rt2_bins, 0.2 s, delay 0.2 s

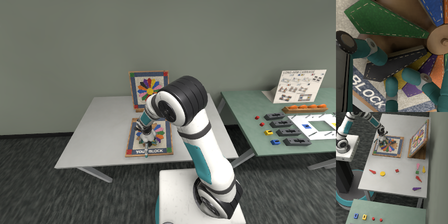R 407 294 27, 2 -2 -100, 13 -99 2, 29, tips 0 -23 132, 106 -35 135, 13 17 132, -14 18 133, -104 -34 136. Base. Camera 20 184 797, 66 -4 -75, -5 -100 0

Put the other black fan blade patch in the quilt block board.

0 128 128 127 128 128 128 214 128 128 128 128 128 128 127 128 128 128 129 129 128 128 128 128 128 128
